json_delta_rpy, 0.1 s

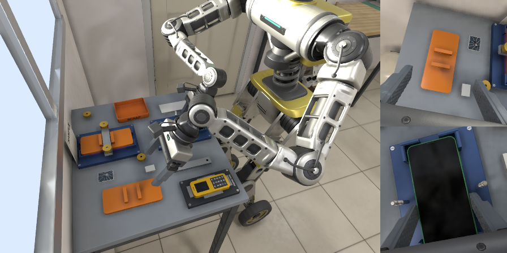R 377 -4 29, 43 -4 -90, -9 -100 0, 76. L 558 191 126, 57 -7 -82, -12 -99 0, 91. Base. Camera 643 547 650, -32 -62 -72, -91 41 6

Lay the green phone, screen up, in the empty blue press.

{"right": {"grip": 0.83}}
